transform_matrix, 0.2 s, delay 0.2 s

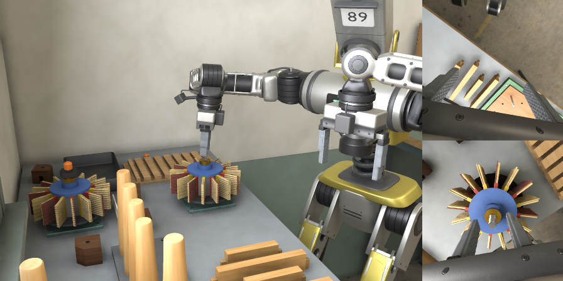R 354 -286 160, 6 -7 -100, -76 -65 0, 46. L 369 164 247, 0 0 -100, 0 100 0, 110. Base. Camera 1144 577 585, -65 -69 -32, -73 69 0
right matrix: 0.645 -0.763 0.055 0.354 -0.760 -0.647 -0.066 -0.286 0.086 0.001 -0.996 0.160; gripper: 0.046
left matrix: -1.000 -0.002 0.000 0.369 -0.002 1.000 0.000 0.164 0.000 0.000 -1.000 0.247; gripper: 0.110
base: 0.000 0.000 0.000

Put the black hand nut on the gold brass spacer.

right matrix: 0.645 -0.763 0.053 0.354 -0.760 -0.647 -0.065 -0.286 0.084 0.001 -0.996 0.198
left matrix: -1.000 -0.002 0.001 0.369 -0.002 1.000 0.000 0.164 -0.001 0.000 -1.000 0.247
